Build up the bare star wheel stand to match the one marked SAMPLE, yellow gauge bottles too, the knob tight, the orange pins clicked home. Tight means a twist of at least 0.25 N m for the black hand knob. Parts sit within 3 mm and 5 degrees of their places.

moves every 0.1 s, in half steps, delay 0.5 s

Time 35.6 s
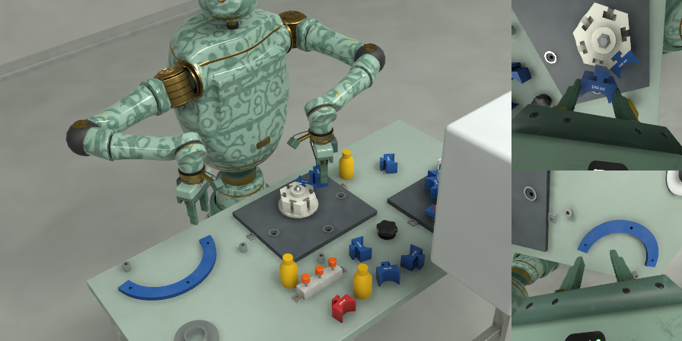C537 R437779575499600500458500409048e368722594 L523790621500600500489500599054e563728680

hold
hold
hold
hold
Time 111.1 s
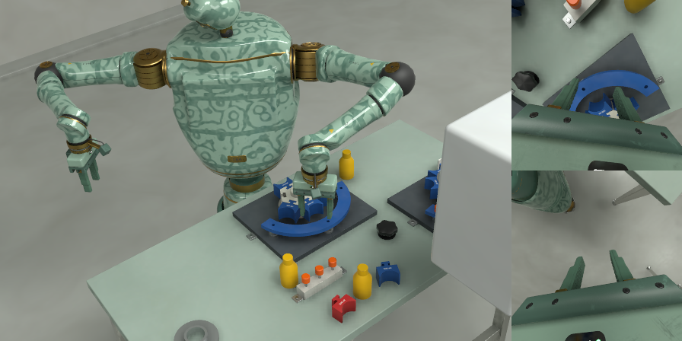C537 R354779618500600500481500402047e321722682 L521791578500600499402500521064e575711620

L580512418497480500500
L568524428499482498500
L546542452499488498500
L525554473
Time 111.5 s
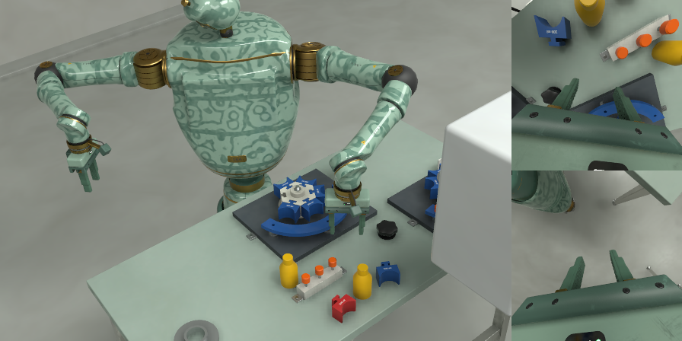C537 R354779618500600500481500402047e321722682 L540791560500600500400500506064e573714618

L509546489
L500530497e489510494
L499514498
L499506498
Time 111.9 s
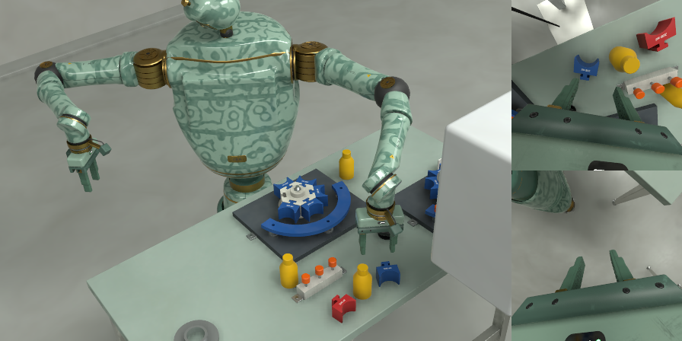C537 R354779618500600500481500402047e321722682 L556795544499600501400499492064e566721612

hold
hold
hold
L503506503500498500500
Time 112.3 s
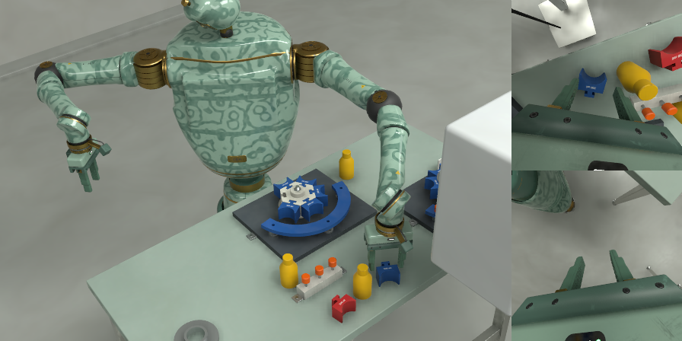C537 R354779618500600500481500402047e321721682 L558803542500600500400500491064e563725610

L508516503499498498500
L511528504
L511536504
L505532503
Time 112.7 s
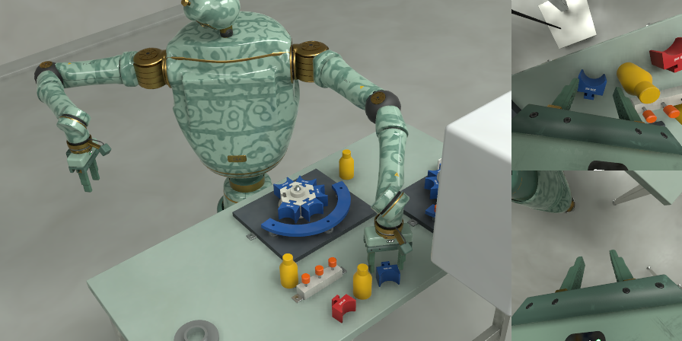C537 R354779618500600500481500402047e321721682 L558804542500600500400500491064e563725610

L501522502
L500510500
L500504500499500498460
L500500500500500500460
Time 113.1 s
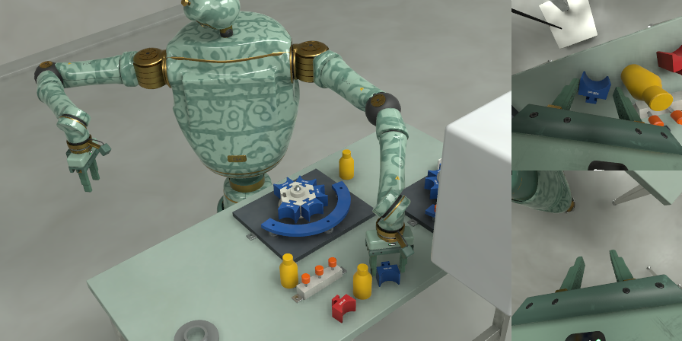C537 R354779618500600500481500402047e321721682 L560809542501600500400501490064e562728610

L501500502500500500460
L501500502500500500490
L501498502500500500490
L500494500498498501490
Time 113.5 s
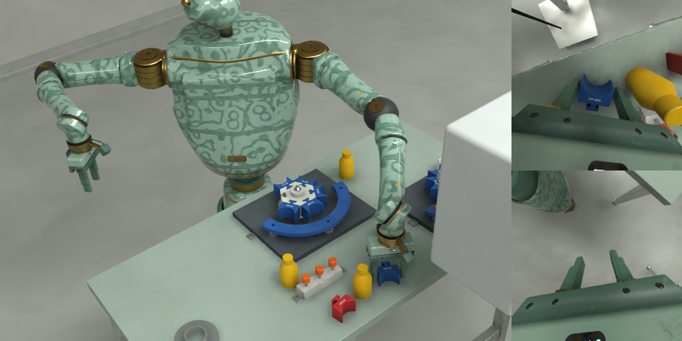C537 R354779618500600500481500402047e321721682 L560812542501600499400501491055e562730610

L498482501498500501500
L494458508500504500500
L484434519502510499500
L461414541502524499500
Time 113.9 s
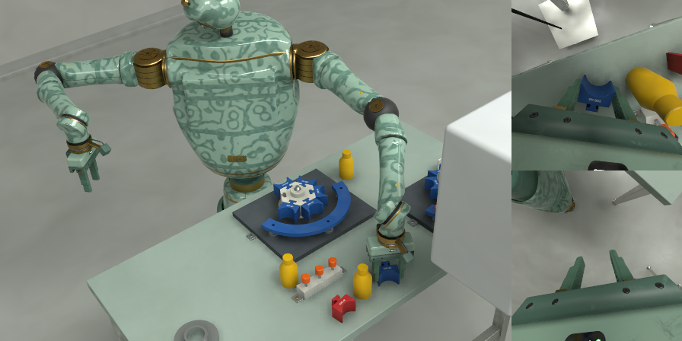C537 R354779618500600500481500402047e321721682 L560813543501600500400501491054e562730610

L439404564501536502500e552428545
L424404581501546502500
L417414590503552500500
L412436591504554499500
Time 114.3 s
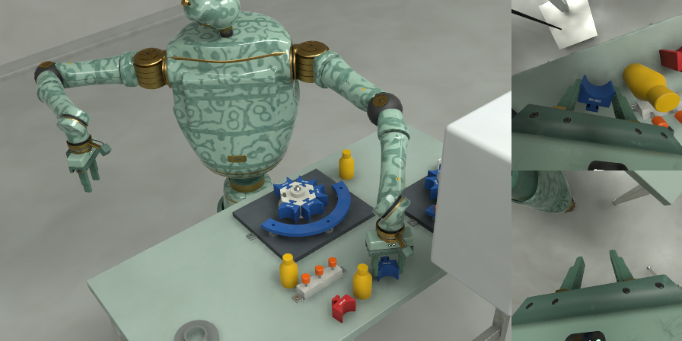C537 R354779618500600500481500402047e321722682 L559807543501600499400501492054e564727611

L411458593504554499500
L411480593503554500500
L412494591503554500500
L412500591503554500500
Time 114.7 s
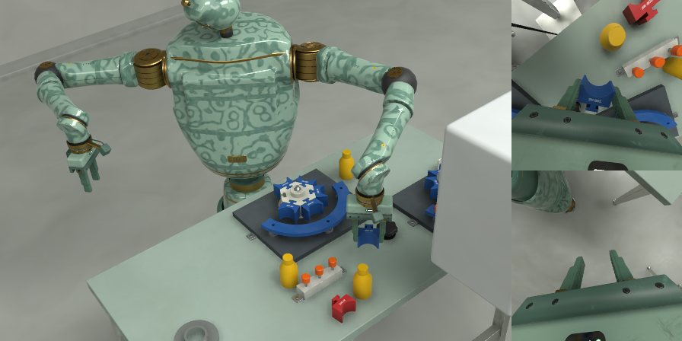C537 R354779618500600500481500402047e321722682 L544785559501600498403501524054e576711622

L411500593503554500500
L411500593503556500500e472486474
L411500593503556500500e462486465
L412500591503554500500e451486458
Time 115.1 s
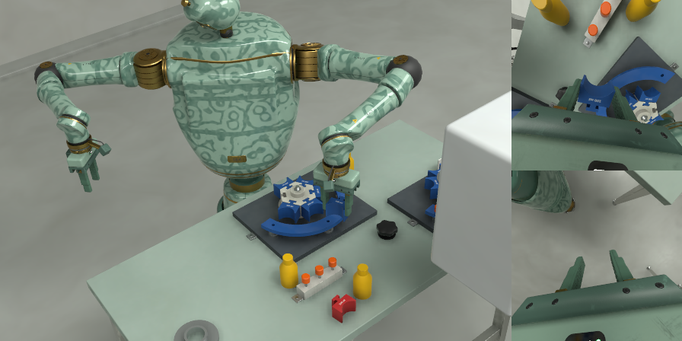C537 R354779618500600500481500402047e321722682 L525780577501600498420502560054e578708624

L414502590501552502500
L420512582501550502500
L429526571503544500500
L452544549503530500500
